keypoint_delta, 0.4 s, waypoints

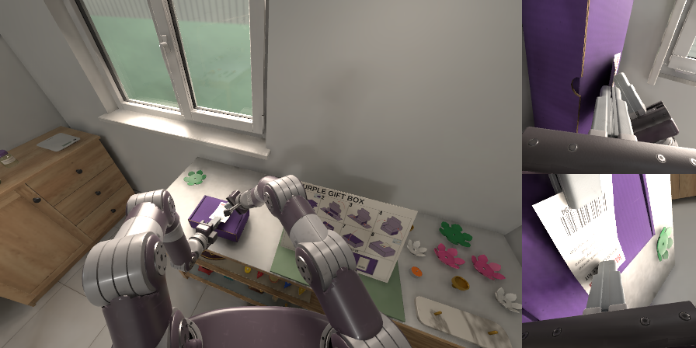R -151 743 562, -60 71 38, -59 -70 39, 0. L -188 734 476, 30 34 89, 11 -94 32, 0. Base. Camera 829, 0 69 72, 100 0 0

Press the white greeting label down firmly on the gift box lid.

R501505500500501500501500500 L498496494502489503499511495 B500500500
